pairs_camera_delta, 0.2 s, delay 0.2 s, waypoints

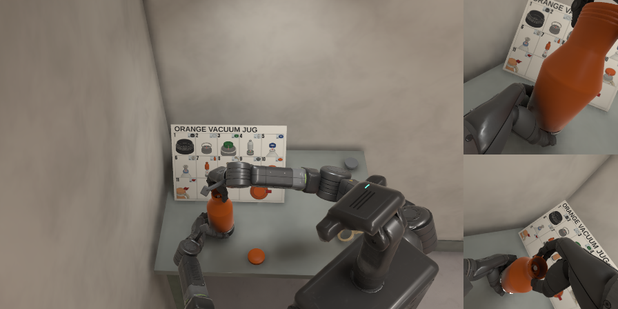R -42 130 1513, 3 67 74, -52 -63 58, 40, tips 13 19 124, 25 75 125, 7 74 125, -10 40 59, -21 40 53. L -45 257 1644, 73 9 67, 48 64 -60, 85, tips 15 2 125, 24 -98 126, 6 -97 126, -10 -43 56, -22 -42 51. Base. Camera 1418, -4 -67 -74

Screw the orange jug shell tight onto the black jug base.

R: position x=+0 y=+1 z=-1 rotation rx=+1.0 ry=+17.9 rz=+19.1 grip=-14 thumb thumb_x=+5 thumb_y=+19 thumb_z=-4 index index_x=-2 index_y=-11 index_z=-2 middle middle_x=-1 middle_y=-9 middle_z=-3 ring ring_x=+0 ring_y=+1 ring_z=-2 little little_x=+0 little_y=+1 little_z=-1 | L: position x=+0 y=+0 z=+0 rotation rx=-0.1 ry=-0.3 rz=-0.2 grip=-16 thumb thumb_x=+2 thumb_y=-30 thumb_z=+0 index index_x=-2 index_y=+13 index_z=+2 middle middle_x=+0 middle_y=+17 middle_z=-1 ring ring_x=+0 ring_y=+0 ring_z=+0 little little_x=+0 little_y=+0 little_z=+0 | base forward=+0 left=+0 turn_left=+0.0
